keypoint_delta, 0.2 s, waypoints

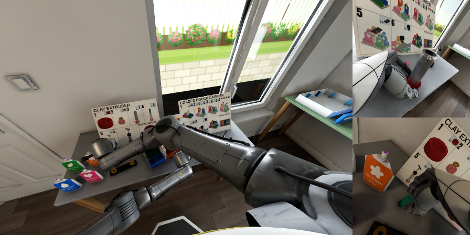R -397 670 381, 0 100 0, -41 0 91, 32, tips 15 27 135, 25 75 135, 7 75 135, -11 43 72. L 205 727 420, 82 57 -2, -3 0 -100, 26, tips 13 -19 134, 17 -75 135, 7 -48 68, -11 -47 60. Camera 744, 0 69 72, 100 0 0

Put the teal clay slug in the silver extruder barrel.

R500509499495499512505499491t501506500i500495500m500495500r500500500 L500500500500499515499499485t498480496i503520494m500500500r500500500
